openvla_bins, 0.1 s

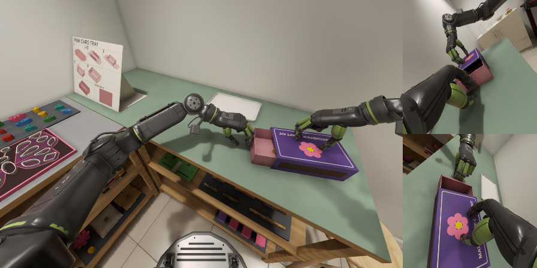R 356 23 438, 1 70 71, -74 -47 48, 51, tips 15 14 125, 24 79 125, 7 79 125, -10 41 66, -21 39 59. L 149 28 494, 45 69 56, -87 20 45, 20, tips 15 -29 124, 24 -64 126, 6 -64 125, -10 -41 66, -21 -39 59. Base. Head 0 45. Camera 1204, 0 -71 -71

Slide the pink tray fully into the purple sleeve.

128 128 128 128 128 128 137 128 128 128 128 128 128 128 128 128 128 128 128 128 128 128 140 131 127 128 128 128 53 128 128 128 128 128 128 128 128 128 128 128 128 128 128 128 128 128 128 128 128
